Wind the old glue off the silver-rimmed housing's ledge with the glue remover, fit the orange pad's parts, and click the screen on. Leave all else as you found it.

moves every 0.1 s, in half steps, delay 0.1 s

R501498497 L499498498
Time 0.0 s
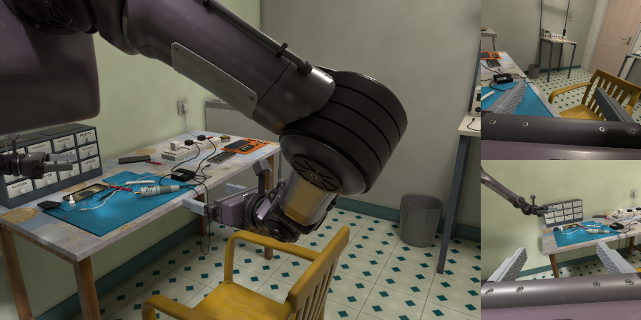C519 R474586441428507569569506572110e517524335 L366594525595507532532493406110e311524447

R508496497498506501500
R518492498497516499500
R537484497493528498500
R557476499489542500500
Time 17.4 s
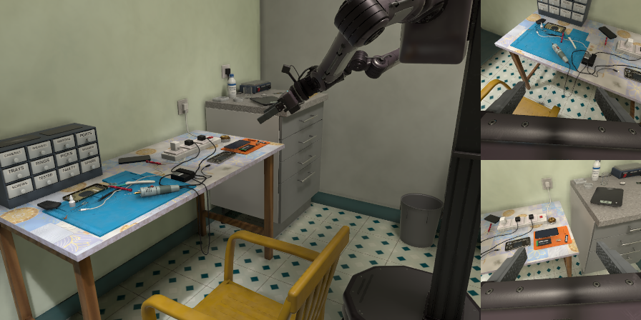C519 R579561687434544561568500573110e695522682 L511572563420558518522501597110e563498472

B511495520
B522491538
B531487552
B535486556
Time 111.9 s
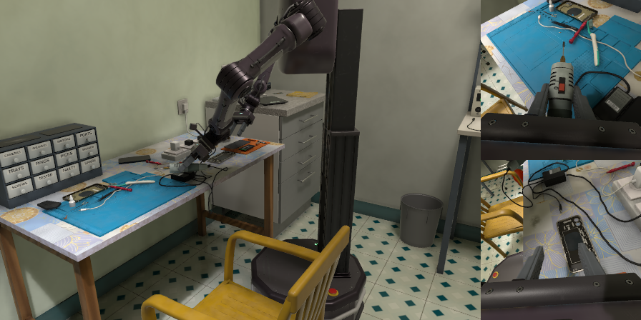C519 R485625699456565437425512565054e547511755 L431631596427562473476514596034e491539545

R553516557513490506500 L437532450521476505500
R551516554512492504500 L420540450
R546520551512492504500 L421538458
R538524541510492503500 L433532469
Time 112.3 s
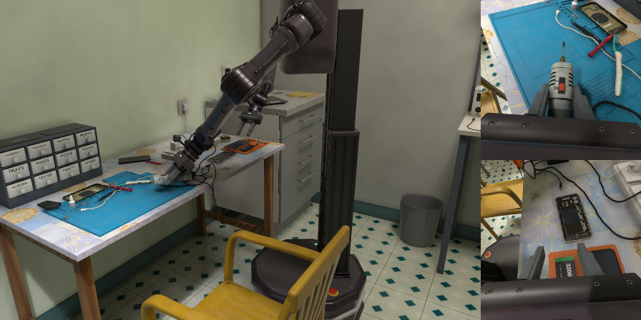C519 R496629712458569441420503560051e548506756 L416639586429564470462501592034e494543545

R526530525505496502500 L455526480
R512534509 L475522490
R504528501 L488518496
R501518497 L494516496
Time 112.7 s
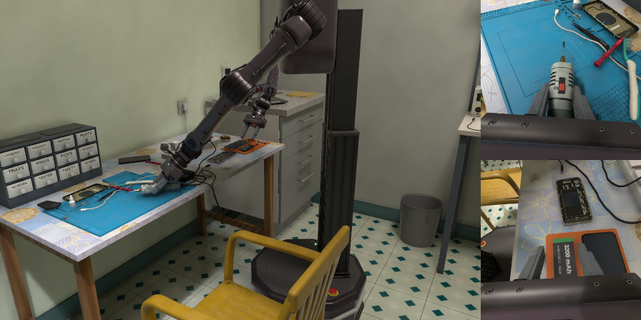C519 R501636717459570442418500558051e549510756 L407645582429564470462501592034e493546553

R501508497 L499510498
hold
hold
hold
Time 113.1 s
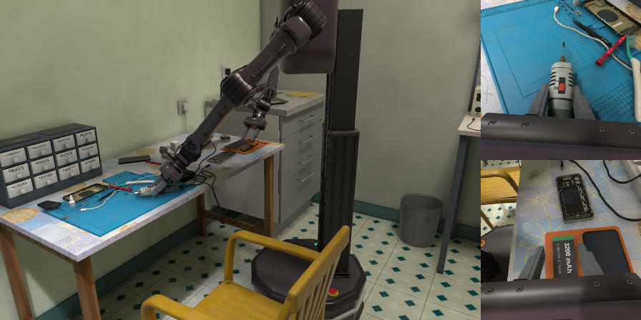C519 R501637717459570442418500558051e549513755 L406647581429564470462502593034e493547556

hold
hold
hold
hold
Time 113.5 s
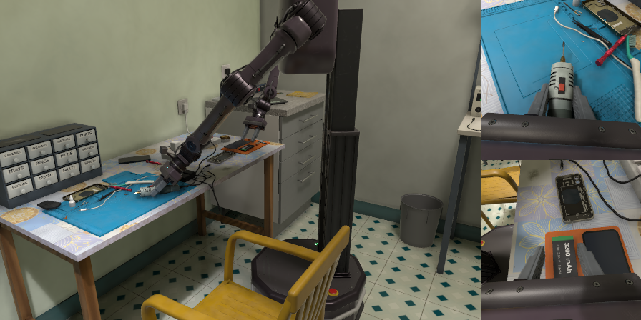C519 R501637717459570442418500558051e549513755 L406647581429564470462502593034e493547556

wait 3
R498510501 L501498497502500499518
R496524501500498500500
R498526501
R500524500
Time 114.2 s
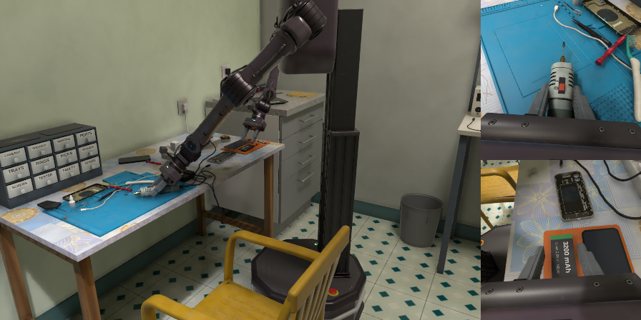C519 R500640717459570441418500557051e549515754 L406647581430565471462501593034e493547556

R499520498
R499516498 L502498499
R502508499
hold
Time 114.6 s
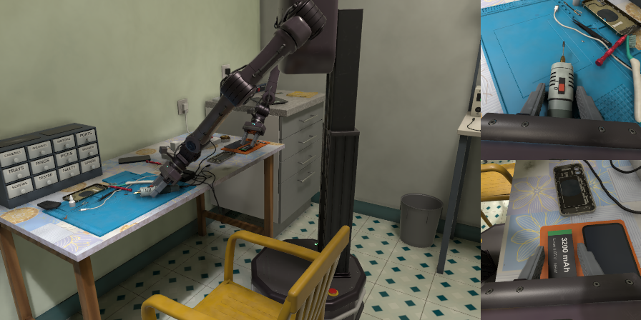C519 R500645717459570441418500557051e549520753 L406647581430565471462501593053e493547556

hold
hold
hold
hold
R502498499502500499494 L504486499
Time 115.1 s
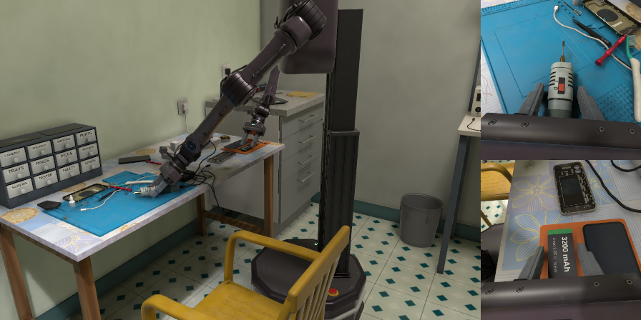C519 R500645717459570441418500557051e549521753 L406647581430565470462501593052e493547556

L509470501
L513450502
R501498497 L518436504
L527424509
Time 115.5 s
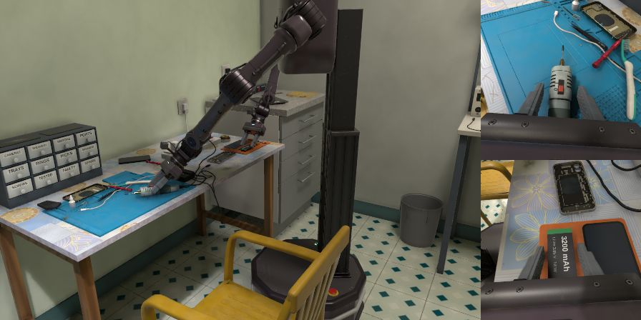C519 R500645717460571442418500557051e549520753 L408642582430565471462501593052e492544550

R501498497500500500494 L536424512
L537428514
L535438513
L527454509
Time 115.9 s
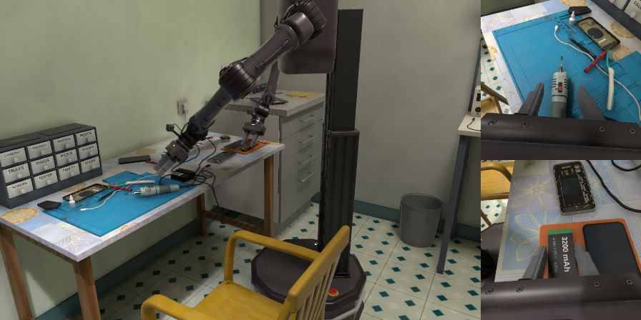C519 R500645717460571442418500557043e549520753 L415625585430565471463501593052e493538538

R502498499500500500494 L517472505
L509486501
hold
hold
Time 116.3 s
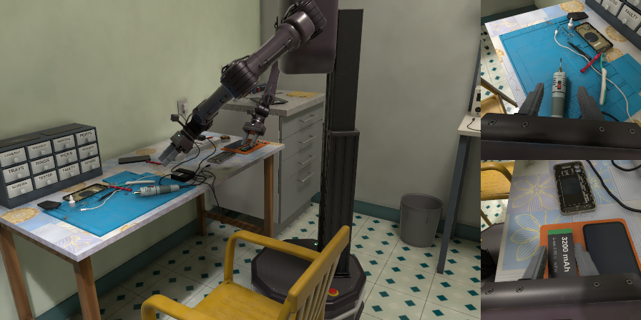C519 R500645717460570442418500557043e549520753 L419618587430565471462501593052e494537534

hold
hold
R501484497
R495470493
R476468475501498502500
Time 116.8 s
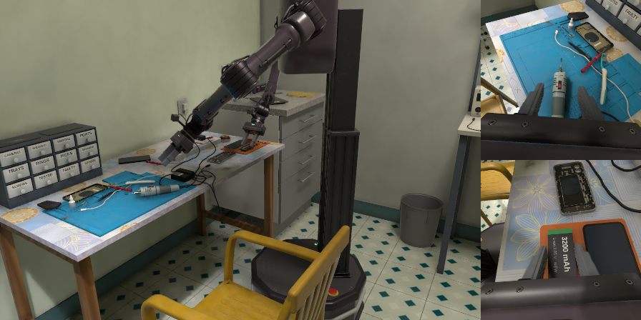C519 R500644717460571442418500557043e549519753 L419619587430565470462501593052e494537534

R451474452501496502500
R431482433500496500500
R421490424499496498500
R421496422500494500500
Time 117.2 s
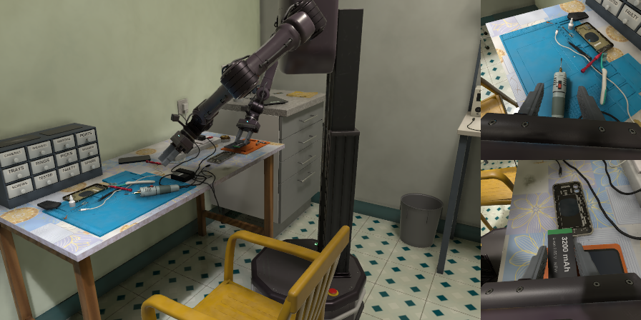C519 R490639708460570441417500556043e547518754 L419618587430565470462501593052e494537534

R427502427500494500500
R440506441500496500500
R456510456500496500500
R478518476
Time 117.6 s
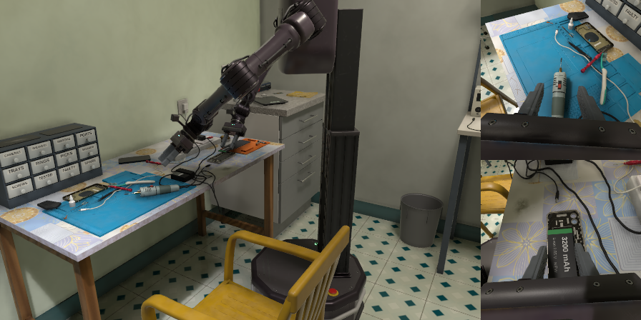C519 R474640693463570439415500552043e541527750 L419619587430565471462501593052e494537534

R495520491
R502512499
R502504499
hold
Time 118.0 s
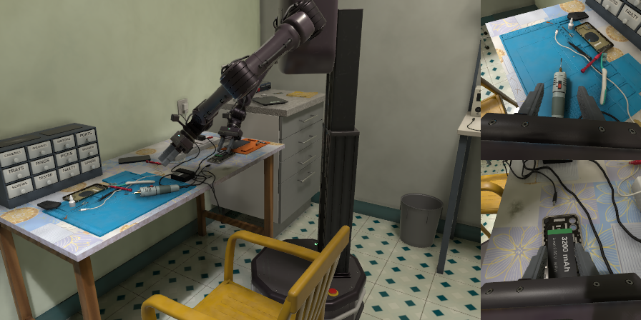C519 R471643690464570439414500551043e539532747 L419619587430565470462501593052e494537534

hold
R501504497503500501500
R502510495
R503512497
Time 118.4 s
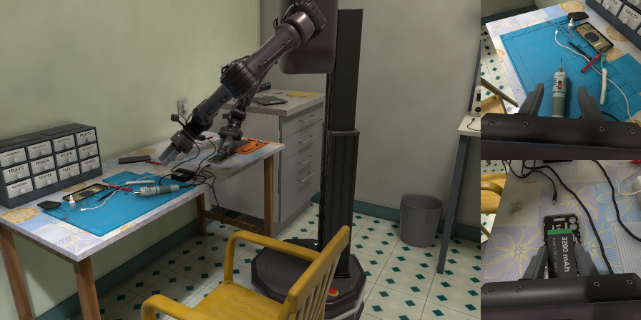C519 R471644690464571439414500551043e538532747 L419619587430565470462501593052e494537534

R502510499
hold
R501500497
hold
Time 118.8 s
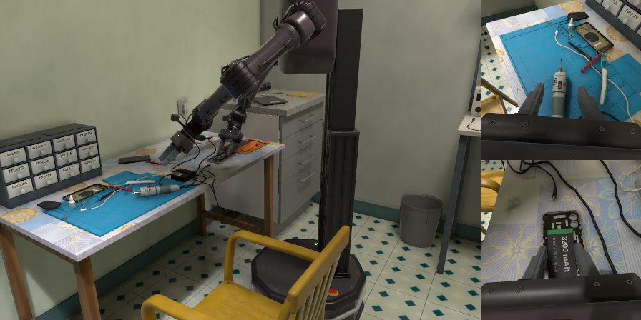C519 R471647689464571440414500551043e538534746 L419619587430565470462501593052e494537534

hold
R502498499500500500510
R502498499500500500505
hold
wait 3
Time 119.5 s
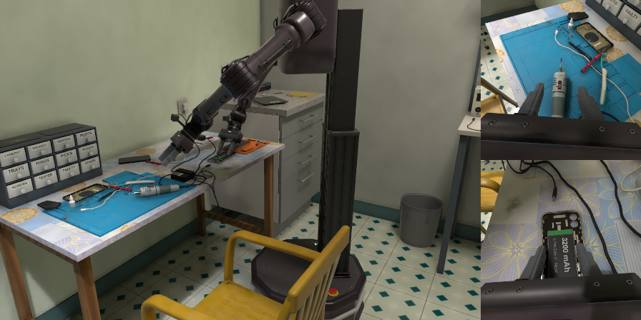C519 R471647689464571440414500551048e538534746 L419619587430565470462501593052e494537534

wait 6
R501496497
R501482497
R501466497
R502462499
R502464499
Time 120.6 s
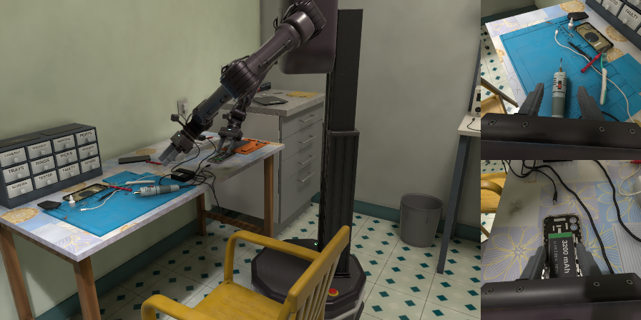C519 R471643689464571440414500551048e539532748 L419619587430565470462501593052e494537534

R502478499
R501492497
hold
hold
R508492505504500499480
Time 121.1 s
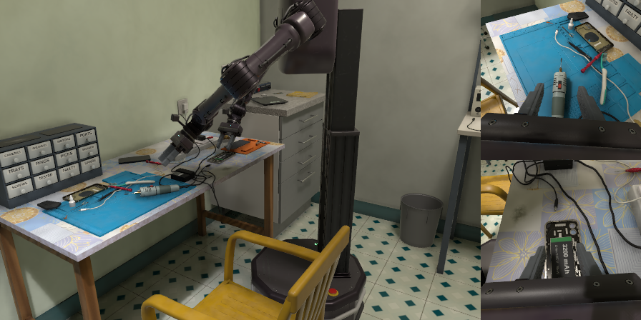C519 R471638689464571440414500551048e539528749 L419619587430565470462501593052e494537534

R519490517509500495500
R539498537521502488500
R557508556531502480500
R573512571532504478500
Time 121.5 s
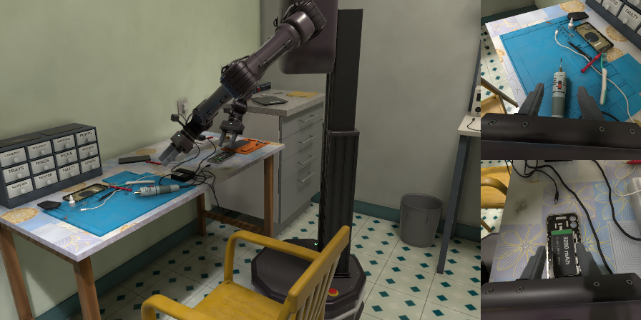C519 R475638694467577446414499552041e541524751 L419619587430565470462501593052e494537534

R581508581529504481500
R584504584521504486500
R583502583510504492500
R582498579499504498500
